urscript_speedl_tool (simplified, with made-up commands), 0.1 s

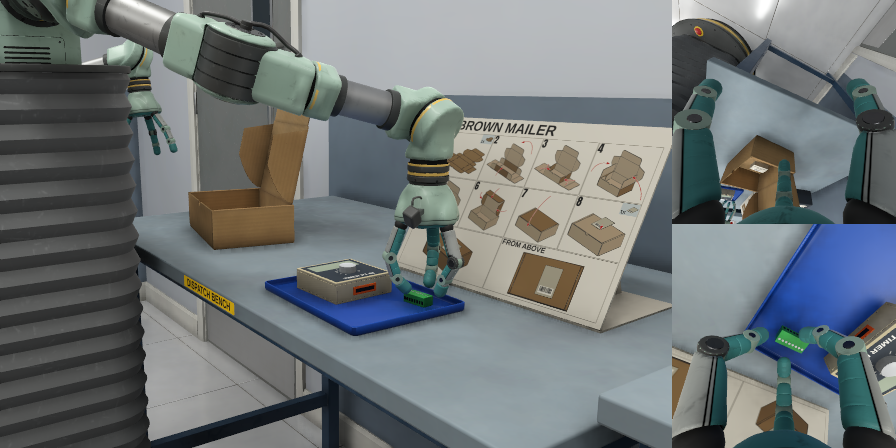R 131 287 979, 0 100 0, -64 0 77, 41, tips 0 -29 146, 24 14 147, -24 14 147. L -480 166 1771, 12 99 -7, -1 8 100, 142, tips 0 82 147, 71 -41 147, -72 -41 146. Base. Camera 1125, 0 20 98, 100 0 0

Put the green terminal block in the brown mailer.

right: speedl(in_tool([0.000, 0.001, 0.030, 0.00, 0.00, 0.00]), a=5)
right: rq_move(182)
right: set_thumb([0.000, 0.000, 0.000])
right: set_index([0.000, 0.000, 0.000])
right: set_middle([0.000, 0.000, 0.000])
left: speedl(in_tool([0.000, 0.000, 0.000, 0.00, 0.00, 0.00]), a=5)
left: rq_move(0)
left: set_thumb([0.000, 0.000, 0.000])
left: set_index([0.000, 0.000, 0.000])
left: set_middle([0.000, 0.000, 0.000])
set_base([0.000, 0.000, 0.00])
